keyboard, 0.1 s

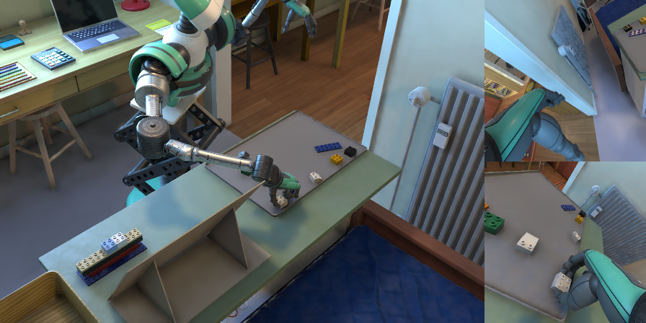R 134 1092 1126, -1 100 0, 75 1 66, 28, tips 15 25 124, 23 68 125, 6 68 125, -10 40 66, -21 39 59. L 245 904 1932, 0 100 0, -92 0 38, 96, tips 15 12 123, 21 -106 124, 4 -106 125, -13 -107 122, -28 -104 102. Base. Camera 1115, 1 64 77, 100 -1 0

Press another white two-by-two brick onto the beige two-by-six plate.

R> r4 x16 thumb 1 4 -3 index 0 -3 -1 middle 0 -3 -1
